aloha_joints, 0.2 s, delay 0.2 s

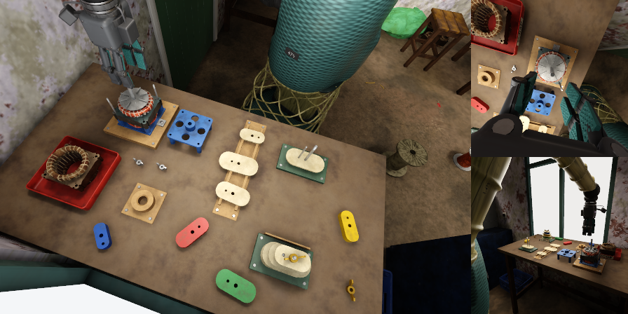R joints 156 4 12 91 -10 -66 81, 760 -155 218, 0 -1 -100, -92 -40 0, 56. Torso joints 406. Camera 938 293 642, -38 -23 -89, -66 75 9
[2.714, 0.078, 0.217, 1.590, -0.182, -1.150, 1.406, 0.50, 0.406]

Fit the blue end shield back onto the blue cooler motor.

[2.733, -0.014, 0.276, 1.689, -0.118, -1.058, 1.481, 0.50, 0.406]
